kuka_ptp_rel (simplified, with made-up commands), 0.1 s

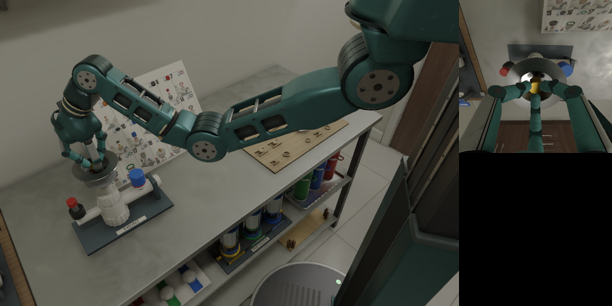R joints -6 52 76 13 -90 165, 657 82 240, -1 0 -100, -90 -43 0, 17, tips 0 -17 153, 15 9 152, -14 8 152. Torso joints 685. Base. Camera 171 529 783, 21 -70 -68, -96 -27 -2

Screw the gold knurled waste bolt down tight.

PTP_REL {A1 1.12, A2 0.58, A3 -0.74, A4 5.81, A5 -1.60, A6 -6.93}
GRIP(16.6)
